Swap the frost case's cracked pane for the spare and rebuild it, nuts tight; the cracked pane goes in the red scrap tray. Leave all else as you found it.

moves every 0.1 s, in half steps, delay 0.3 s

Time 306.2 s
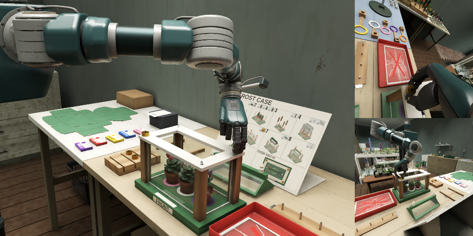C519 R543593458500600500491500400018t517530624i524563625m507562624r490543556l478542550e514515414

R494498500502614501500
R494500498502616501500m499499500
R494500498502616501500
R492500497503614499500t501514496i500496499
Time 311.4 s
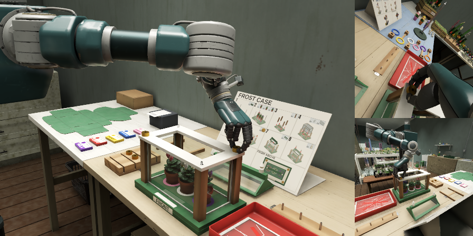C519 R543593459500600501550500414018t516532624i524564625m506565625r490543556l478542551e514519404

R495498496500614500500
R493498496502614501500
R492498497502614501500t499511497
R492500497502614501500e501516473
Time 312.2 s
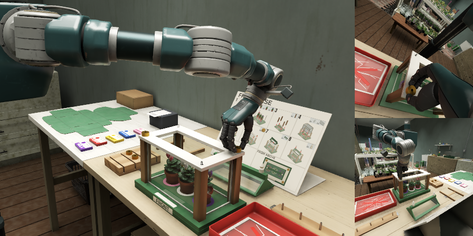C519 R544593458500600500407500464018t516530624i524562625m506563625r490543556l478542551e514521413

R492498499503604499500t502509498i500499500m500497499
R494498500503560499500t501502500i500499500m500499500
R494498500502506501500t501499500i500501500m500501500
R495498503501448498500t502498500i500502500
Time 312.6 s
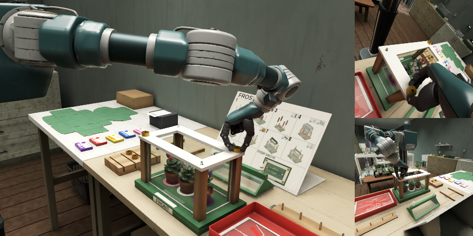C519 R543593458500600500411500546018t514530624i523562624m506563625r490543556l478542551e512522395

R496498501501406498500t502498500i500503500m500502500
R497498501501388498500t501498500i500504500m500503500
R497498501501384498500t499498500i500504500m500504500
R496498501498384499500t498498499
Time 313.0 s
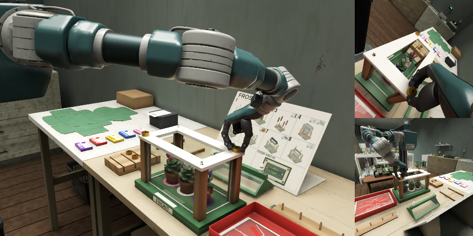C519 R543593458500600500416500555021t514527624i523562625m506565625r490543556l478542551e512522392

R496496499498384499500i500501500
R496496499499382497500
R498498499499382497500i500501500r500498502l500499502e501468530
R498498499499384497500t501500501i500502501m500501500r500497504l501498503e503456518
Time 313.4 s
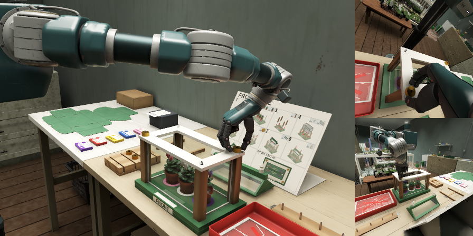C519 R543593458499600501403500474029t515524624i524567625m506568625r490543556l478542551e514522411

R497498501498386499500r500498507l501498506
R497498501498386499500l500500504
R498498499500386500500i500501500r500500503l500499503
R496498499500388500500r500500502l500500502
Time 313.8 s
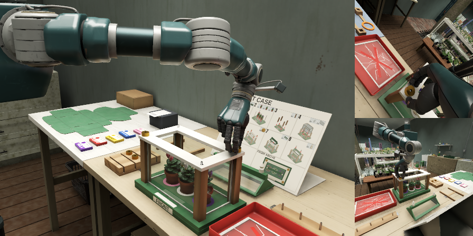C519 R543593458500600500458500409030t514523624i524568625m506569625r490541558l478541553e514516416

R496498499498388499500r500500502
R497498501499388497500r500500502l500500502
R497498501501386498500r500500502
R497498501500386500500
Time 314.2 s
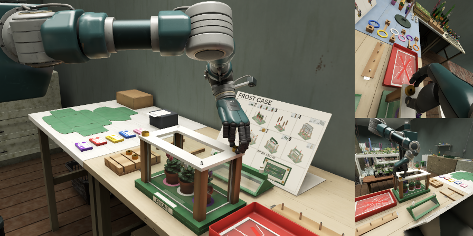C519 R543593458499600500531500405031t515523625i524569625m506570625r490541563l478540557e514510409

R498500499500388500500e472522389
R498500499500388500500
R499500497501390498500t500503500i500497500m500498500
R498500499501404498500t500506499i500498500l501500500
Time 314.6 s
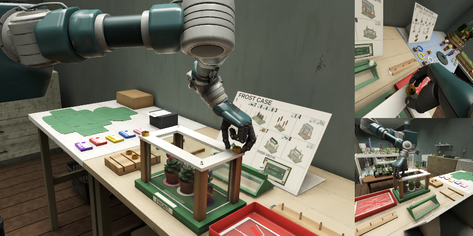C519 R543593458500600500596500472032t515523625i524570625m506570625r490541566l478539559e511507391

R500500500500420500500t500502500i500498500m500498500
R499500502500432500500t500503500i500497500m500498500
R500498500503460499500t500504500i500495500m500499500
Ri500495500m500501500
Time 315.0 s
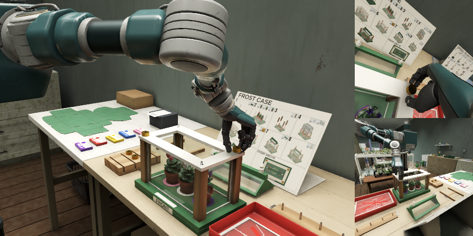C519 R542593458500600499587500549028t515526625i524568625m506568625r490541566l478539559e504511371

Rt500505500i500495500m500501500
Rt500501500i500499500m500499500
Rt500505499i499497499m500496499r500500499l500500499
Rr500500497l500500497
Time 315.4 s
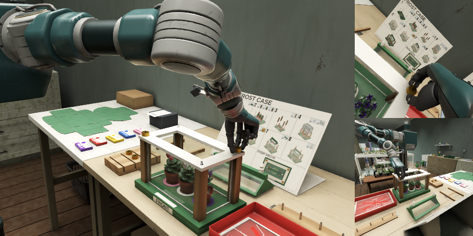C519 R543593458500600500567500574021t515530624i524564626m506567625r490541566l479540559e502511368

R497500501500506500500t500506498i499495499m500496499
R497500501499534502500t500507498r500500497e505518504
R497498501500564500500t501508498i500495499m500496499r500500497l500500498
R498498499500584500500t502509498l501501498
R497498501500598500500r500500497l501501498
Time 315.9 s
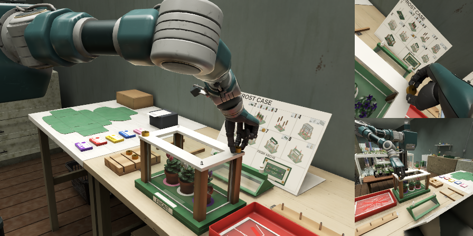C519 R543593458500600500568500573019t515531625i523563626m506566625r490540564l479540557e502511368

R497498501501610498500r500500497l501501498
R497498501501614498500t501509497i499495498m500496499l500500498
R497498501500616500500t501511497i498494498m500495499r500501497l500500498e532504599
R496498499499616502500t502512496m500495498
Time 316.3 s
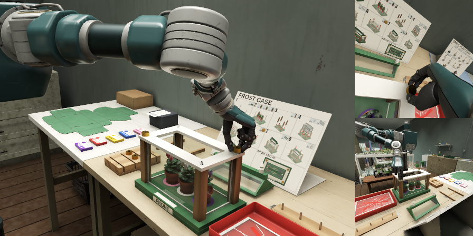C519 R543593458499600500597501523018t515531624i524563626m506566625r490540561l479540555e506514375

R496498499499614502500l500501499
R496498499499614502500t502511497i499494498r499501499l500501499
R494498498499614502500e507506580
R494498498500614500500t501512497i499493498r499501499e503480573
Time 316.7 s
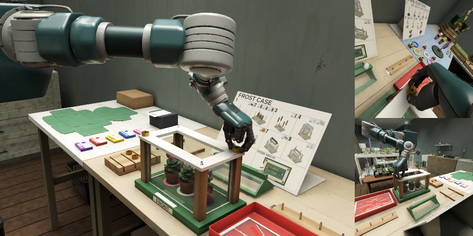C519 R543594459500600501581500441018t515531624i524563625m507565625r490541557l479541552e513516396

R494498500500614500500r500501499
R494498500500614500500
R494498498500614500500e498506531
R492498497502614501500
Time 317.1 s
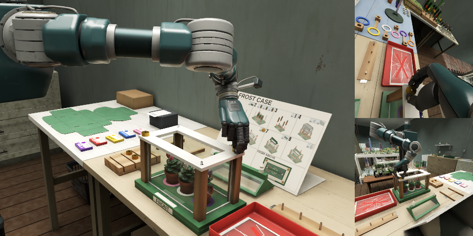C519 R544594458500600500508500400018t516531624i524563625m507565625r490542556l478542551e514516412

R492496499502614501500
R492498497502612501500
R494498498502612501500
R492498499502614501500
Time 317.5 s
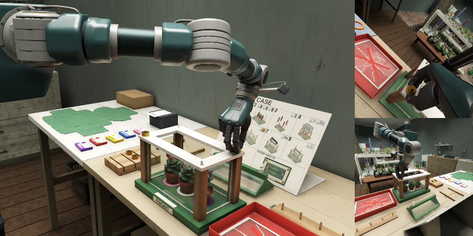C519 R544594458500600499429500430018t516530625i524562625m507564624r490543556l478542551e514518417

R492498499503614499500
R494498500501614498500
R494498500502600501500t501509498i499497499m500498500
R494498500503556499500t501502500i500499500m500499500
